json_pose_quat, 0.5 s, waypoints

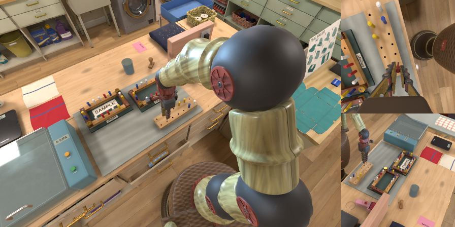R 458 100 112, 1 1 -100, -99 -15 -1, 11. Camera 42 178 841, 49 -12 -86, -22 -97 0
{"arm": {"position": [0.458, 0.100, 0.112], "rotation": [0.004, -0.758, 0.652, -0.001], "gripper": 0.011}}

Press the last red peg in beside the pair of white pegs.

{"arm": {"position": [0.548, 0.112, 0.145], "rotation": [0.001, -0.758, 0.652, 0.000], "gripper": 0.000}}
